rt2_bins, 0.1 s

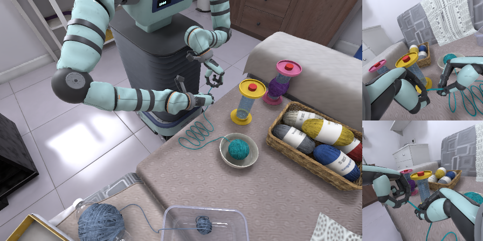R 417 -60 145, -37 74 -56, 89 45 0, 0, tips 11 39 103, 18 39 104, 3 37 104. L 408 -25 163, 17 -30 -94, -87 -50 0, 0, tips 14 -33 91, 16 -43 92, 5 -38 53. Camera 735 -471 677, -46 37 -81, 67 74 -4

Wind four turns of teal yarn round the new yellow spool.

0 128 128 128 128 128 128 255 128 128 128 128 128 128 128 128 128 128 128 128 128 128 128 253 126 138 139 126 117 140 128 127 140
